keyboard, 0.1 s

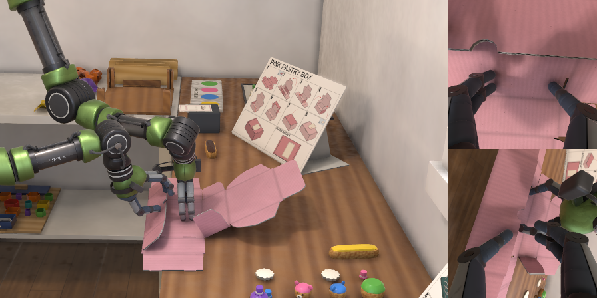R -136 758 1612, 63 61 49, 48 -79 37, 34, tips 0 -24 144, 12 27 147, -12 27 147. L -71 811 1683, 8 100 -2, -2 2 100, 84, tips 0 51 145, 12 -50 147, -12 -49 147. Base. Camera 1690, 1 36 93, 100 -3 0

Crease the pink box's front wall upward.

R> a3 r2 s2 i1 l1 L> z2
